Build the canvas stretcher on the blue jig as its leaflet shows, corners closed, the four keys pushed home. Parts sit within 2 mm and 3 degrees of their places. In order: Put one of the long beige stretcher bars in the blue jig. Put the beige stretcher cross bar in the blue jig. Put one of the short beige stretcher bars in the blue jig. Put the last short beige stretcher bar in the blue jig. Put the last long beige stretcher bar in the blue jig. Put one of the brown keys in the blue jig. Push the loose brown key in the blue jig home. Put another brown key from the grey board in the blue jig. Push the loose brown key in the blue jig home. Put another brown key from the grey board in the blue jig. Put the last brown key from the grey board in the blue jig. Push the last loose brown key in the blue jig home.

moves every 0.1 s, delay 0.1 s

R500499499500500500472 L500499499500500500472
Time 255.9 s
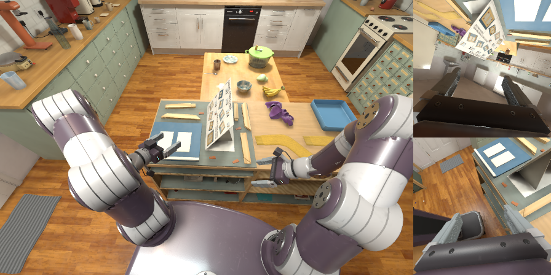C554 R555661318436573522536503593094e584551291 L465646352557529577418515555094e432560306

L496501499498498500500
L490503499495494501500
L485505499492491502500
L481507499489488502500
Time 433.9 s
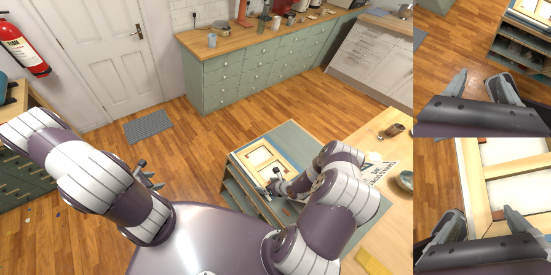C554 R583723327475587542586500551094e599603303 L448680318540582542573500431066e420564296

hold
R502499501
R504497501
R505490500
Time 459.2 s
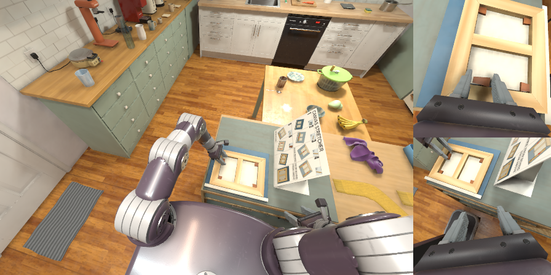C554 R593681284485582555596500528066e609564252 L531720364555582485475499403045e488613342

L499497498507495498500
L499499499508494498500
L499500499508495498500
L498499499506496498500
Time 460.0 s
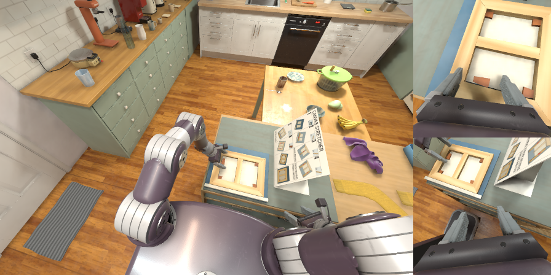C554 R593681284485582555596500528066e609564253 L531720364558581503486514402089e488608339

hold
hold
L499500504
L499503512
L500503516
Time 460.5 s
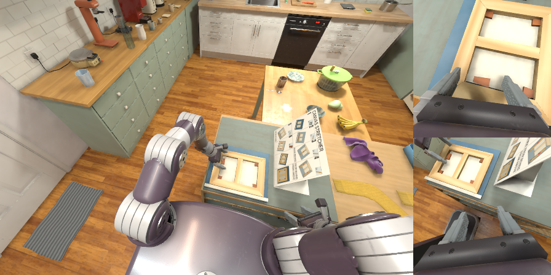C554 R593681284485582555596500528066e609564253 L531720364558581503485514402094e488609339

L501502514
L502500512
L502499511500500500500
L503501509498502500500
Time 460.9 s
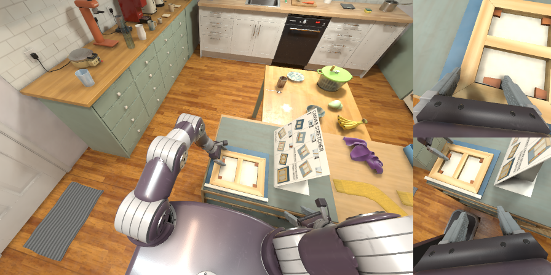C554 R593681284485582555596500528066e609564253 L532721371558581502485514402094e487612341

L503501506495504501500
L502502504494505502500
L502502503493506502500
L502502502494505501500
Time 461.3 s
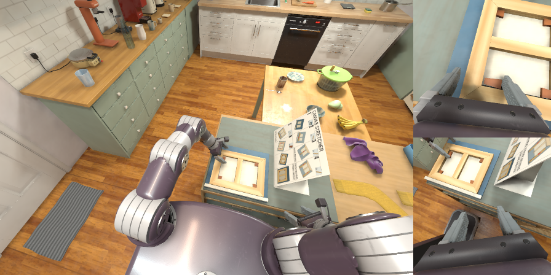C554 R593681284485582555596500528066e609564253 L533722374557582494480507402094e488616342

L501502501496503501500
L500500500497502501500
hold
L499500499500500500466
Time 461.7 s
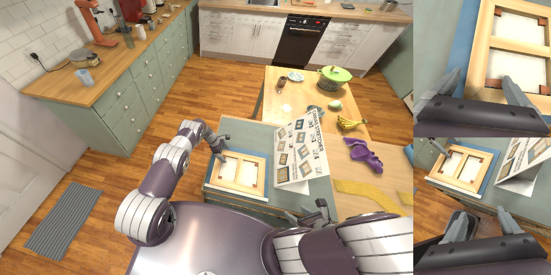C554 R593681284485582555596500528066e609564252 L534723375554582484474499404094e488622342

hold
hold
hold
hold
hold
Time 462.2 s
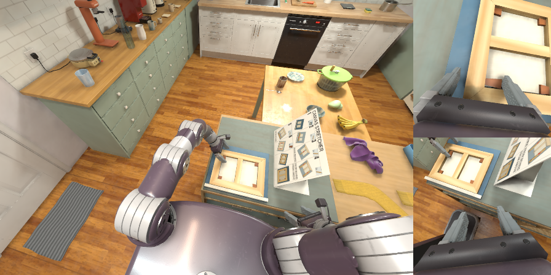C554 R593681284485582555596500528066e609564253 L534723375554582484474498404094e488623342

hold
hold
hold
hold
L499499498500500500510
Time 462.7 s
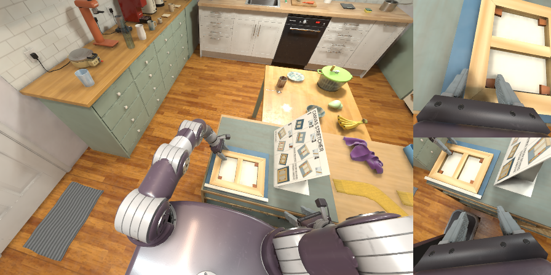C554 R593681284485582555596500528066e609564252 L534723375554582484474499403062e488623342

hold
L499498499
L498491500
L497483500
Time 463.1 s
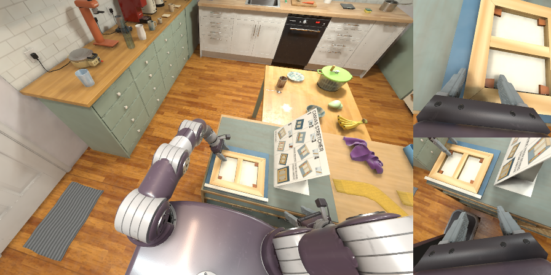C554 R593681284485582555596500528066e609564253 L534723375554582484474498403072e488622342

L494481501
L492484501
L493489501
L495494500
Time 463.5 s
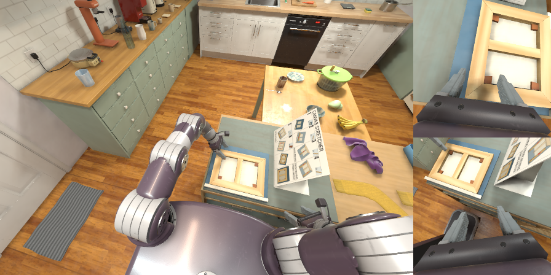C554 R593681284484582555596500528066e609564253 L532716376554582484474499403072e487615343

hold
L499498499
hold
hold
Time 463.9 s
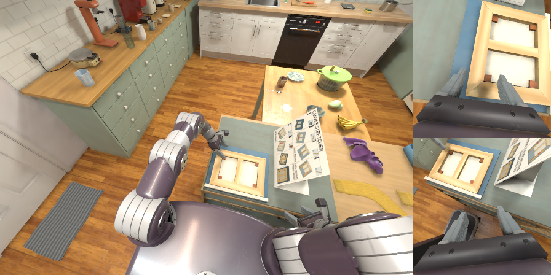C554 R593681284485582555596500528066e609564252 L531714376554582484474498403072e486613343

hold
L501504492500500500460
L503508485501500500460
L503508485501499500460
L501505489500499500466
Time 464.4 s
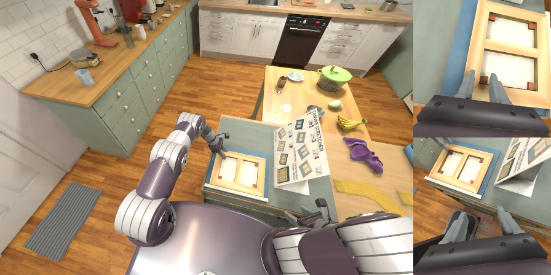C554 R593681284485582555596500528066e609564252 L532717372554583485474499403024e487613343

L500502493
L500501497
L499504499
L499507499
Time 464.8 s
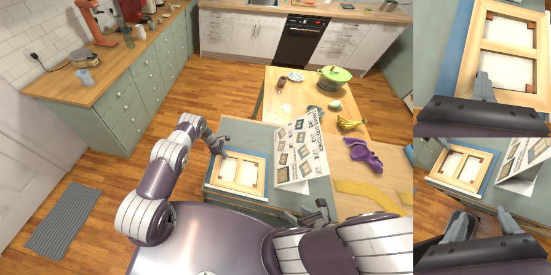C554 R593681284485582555596500528066e609564253 L533719370554583485475499403000e488613342

L499507499
L499504500
L499503499
L499502499
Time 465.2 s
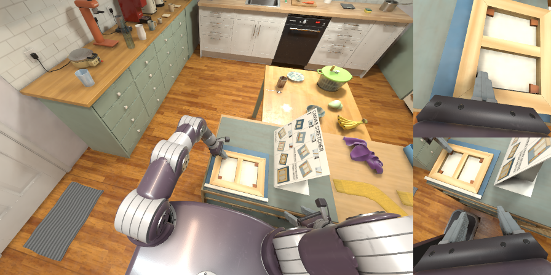C554 R593681284485582555596500528066e609564253 L533722370554583485475499403000e488616342

hold
hold
L500501499
L501501499
hold
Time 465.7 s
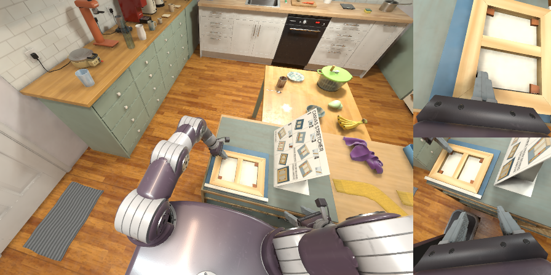C554 R593681284485582555596500528066e609564253 L533722370554583485475499403000e488617342

L502501498
hold
L502501498500500499500
L502501498
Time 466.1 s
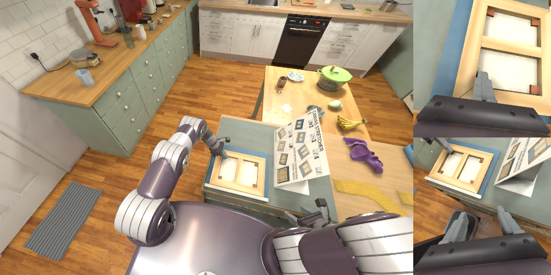C554 R593681284485582555596500528066e609564253 L533722370554583485475499403000e489617342

L502501498
L502501498
L502501498
hold
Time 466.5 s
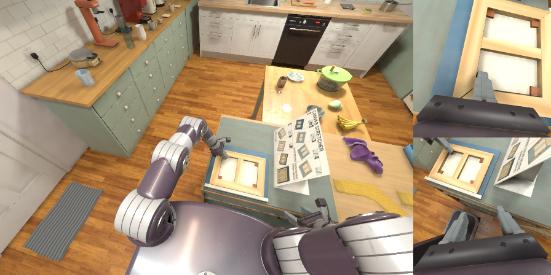C554 R593681284485582555596500528066e609564253 L534722370555582485475499403000e489617342

L501500498
L500496498
L500491498
L499488499
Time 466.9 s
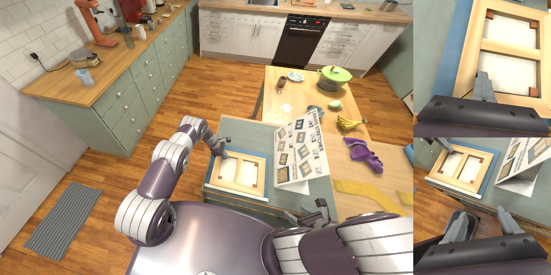C554 R593681284484582555596500528066e609564253 L535721369555582485475499403000e489616342

L499490499
hold
L499498501500500500540
L498499507500501500540
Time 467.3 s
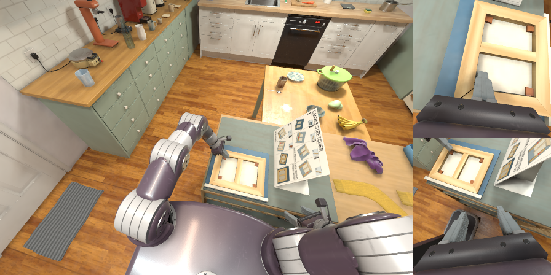C554 R593681284485582555596500528066e609564253 L535718369555582485475499403002e489613342

L497499512500501500540
L497500512500500500536
L498500509
L499499505
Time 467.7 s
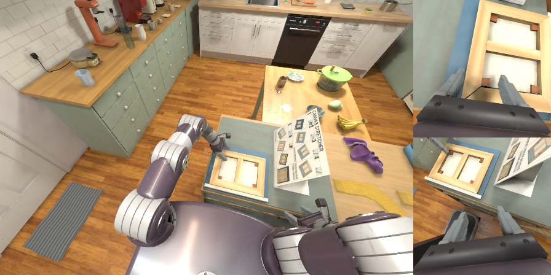C554 R593681284485582555596500528066e609564252 L534718374555582484474499403076e488616342

L499500501
L499505499
L499511499
L499511499500501500500
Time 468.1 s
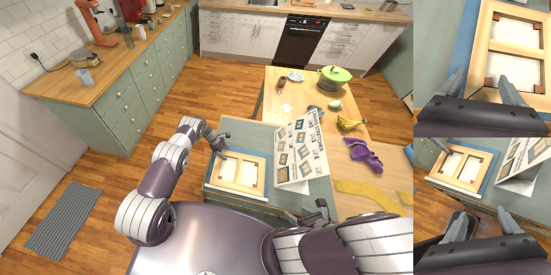C554 R593681284485582555596500528066e609564253 L534720375555582484474499403076e488618343

L499508499
hold
hold
hold
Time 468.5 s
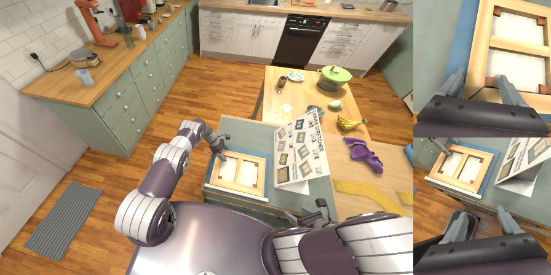C554 R593681284485582555596500528066e609564252 L534723375554582484473499404076e488622342

hold
L499500500500500500483
hold
L499499499
hold
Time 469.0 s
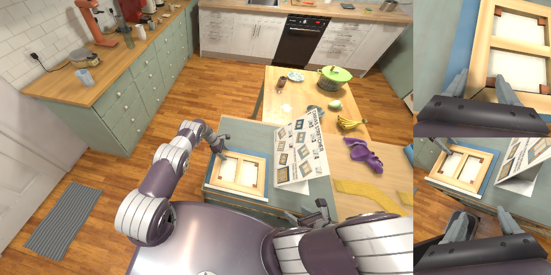C554 R593681284485582555596500528066e609564252 L534723375554582484473499404062e488623342

hold
hold
L499499498500500500510
hold
hold
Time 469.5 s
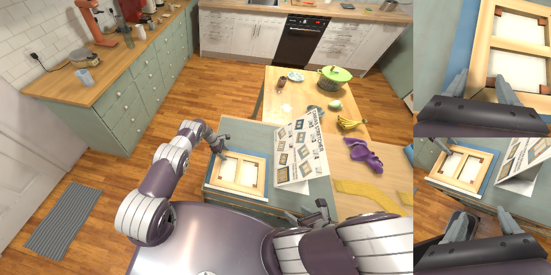C554 R593681284485582555596500528066e609564252 L534723375554582484474499404072e488622342

hold
L499497500
L498490500
L496483500
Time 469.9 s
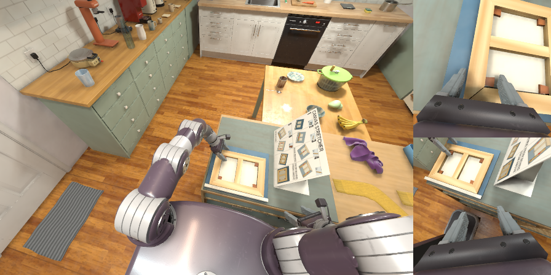C554 R593681284485582555596500528066e609564252 L534722375554582484473499404072e488622342

L494481501
L492485501
L493490501
L495494501
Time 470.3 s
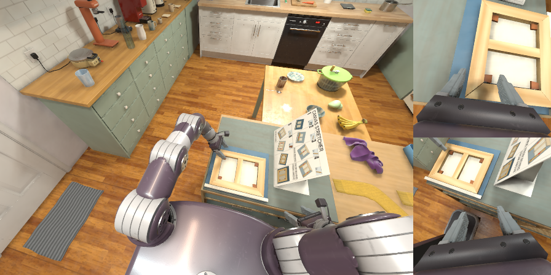C554 R593681284484582555596500528066e609564253 L532715376554582484474499404072e487614343

L498497500
hold
hold
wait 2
L504505497501499500504
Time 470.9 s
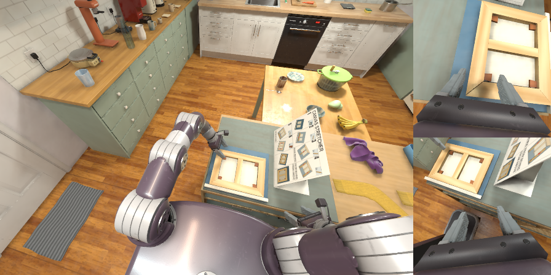C554 R593681284485582555596500528066e609564253 L531714376554582484473499404072e486613343

L508511496
L507514496500499499500
L503513498
L501511498
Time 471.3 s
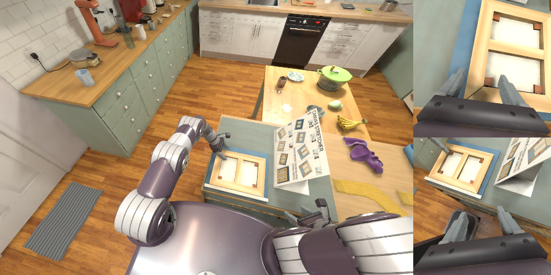C554 R593681284485582555596500528066e609564253 L534720375555582485475499403076e488617343

L499508499
L499504499
L499501499
hold
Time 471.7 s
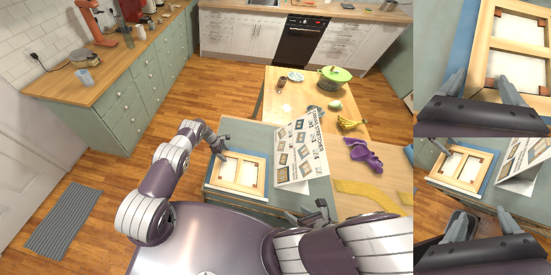C554 R593681284485582555596500528066e609564252 L534723374555582485475499403076e488622342

L499499499501499500483
hold
hold
hold
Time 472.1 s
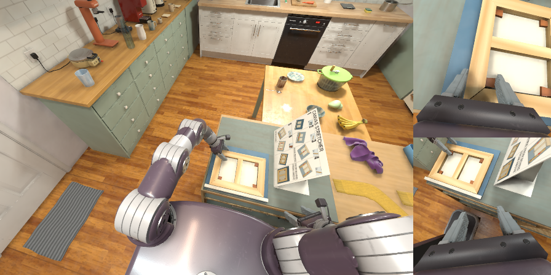C554 R593681284485582555596500528066e609564252 L534723375555582486476500403062e488621342

hold
L498499499
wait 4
L498499499
L497499500
hold
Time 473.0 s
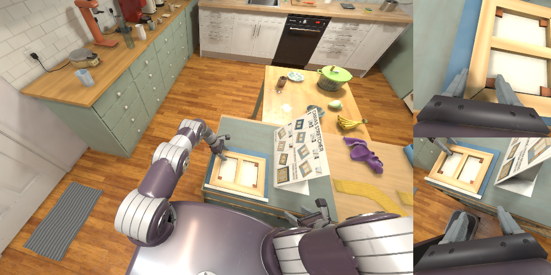C554 R593681284484582555596500528066e609564252 L534723375555582486476500403062e488621342

hold
hold
hold
L499499499500500500510
hold
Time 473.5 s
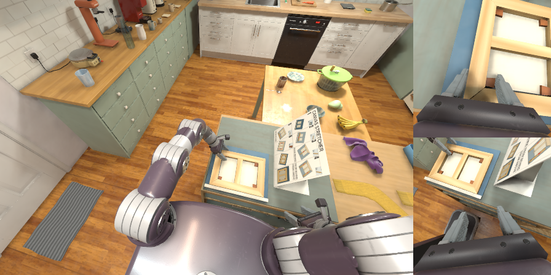C554 R593681284485582555596500528066e609564253 L534723375555582486476500403062e488621342

hold
hold
L499494499
L499485499
L496482500500500502500
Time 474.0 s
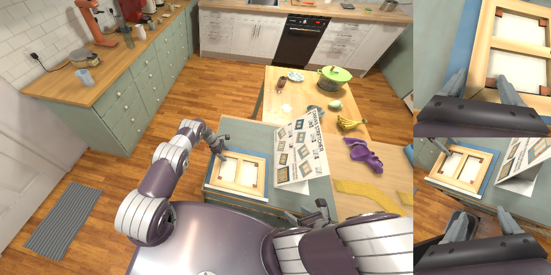C554 R593681284485582555596500528066e609564252 L534722375555582486476500403072e488620342

L490484501501500504500
L484489501502501507500
L478494502503501510500
L474497503503500511500
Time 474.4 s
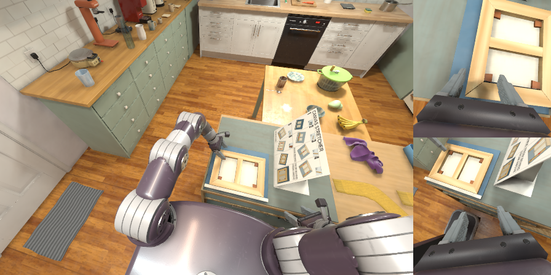C554 R593681284484582555596500528066e609564253 L530716375550586487475500403072e487611343

L473498503503500512500
L475499502503500512500
L477500502503500510500
L481506502502500507460
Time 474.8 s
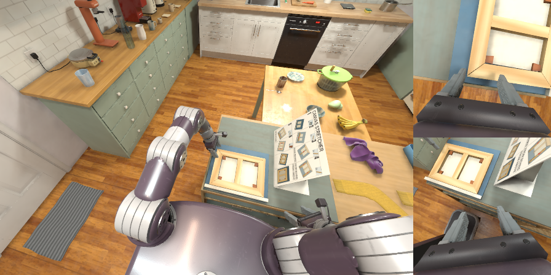C554 R593681284485582555596500528066e609564253 L519715377535593492475501403072e486605343

L487513502501500504460
L492516501500500501460
L497517500500500500482
L501513499
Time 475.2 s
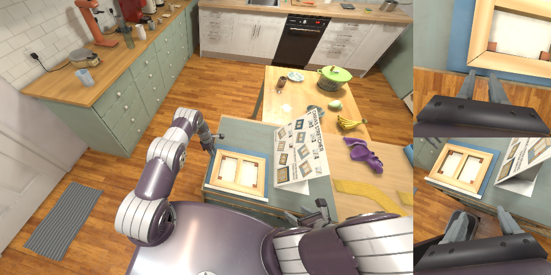C554 R593681284485582555596500528066e609564253 L513720378529595493475500403022e485608344

L504507497
L504502497
L503501498
L502500499
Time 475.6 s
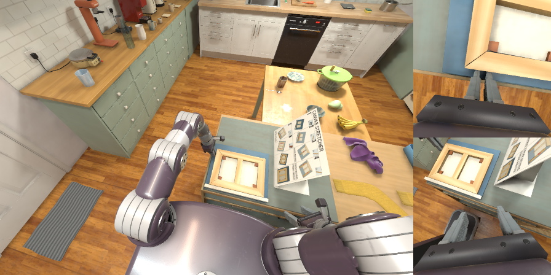C554 R593681284485582555596500528066e609564252 L515724377529596493475500403014e486612343

L502499499
L501499499
hold
hold
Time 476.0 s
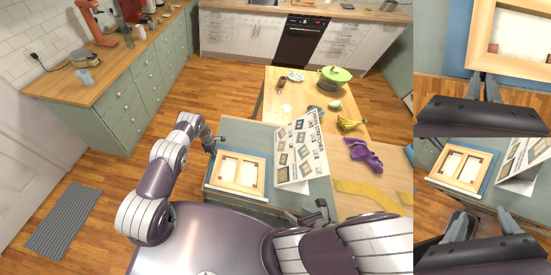C554 R593681284485582555596500528066e609564252 L516724377529596493475501403014e487612343

hold
L497494500
L494487500
L494477500500500499500
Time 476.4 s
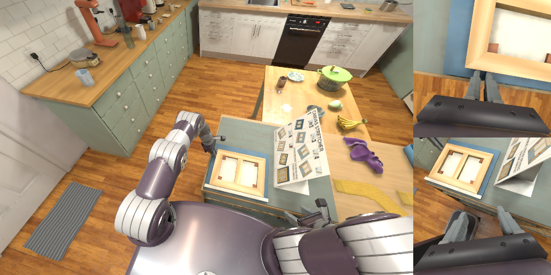C554 R593681284485582555596500528066e609564252 L515723377529596493475501403014e486611343

L495468501499500498540
L494463501498500494540
L491461501497500489540
L490461502496501487540
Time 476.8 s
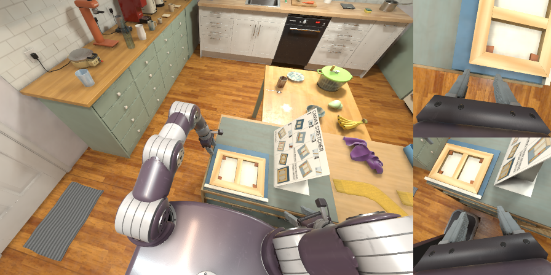C554 R593681284484582555596500528066e609564253 L513709378535593492476501403067e483600343

L491464502496501487500
L492472501497500489500
L495481501498500493500
L497488500498501496500
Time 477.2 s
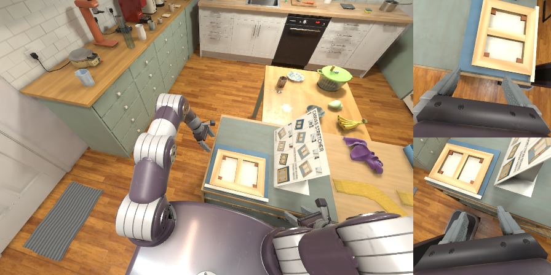C554 R593681284485582555596500528066e610564253 L510695379550586488476501403094e475592344

L498493500499501497500
hold
L499498499
hold
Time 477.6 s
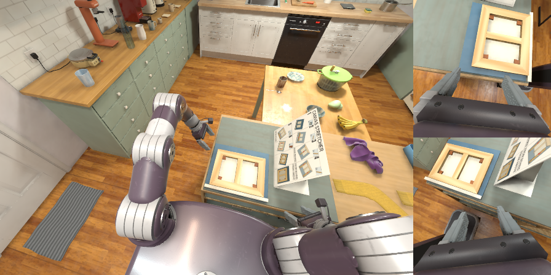C554 R593681284485582555596500528066e609564253 L509693379553584487475501403094e472591344

hold
hold
hold
hold
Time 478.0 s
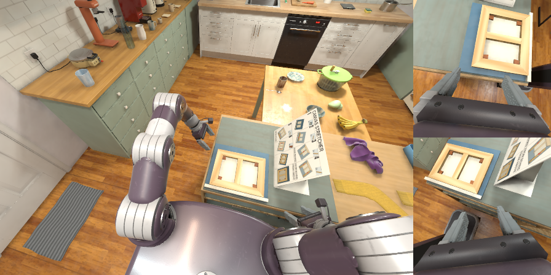C554 R593681284485582555596500528066e609564253 L509693379553584487475501403094e472591344

hold
hold
hold
hold
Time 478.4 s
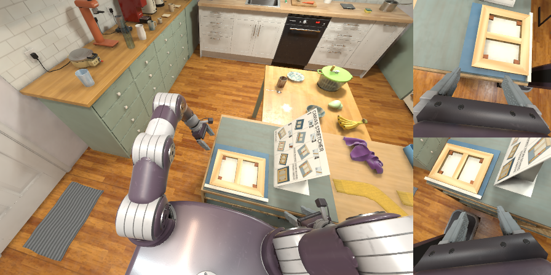C554 R593681284485582555596500528066e609564253 L509693379553584487475501403094e472591344

done
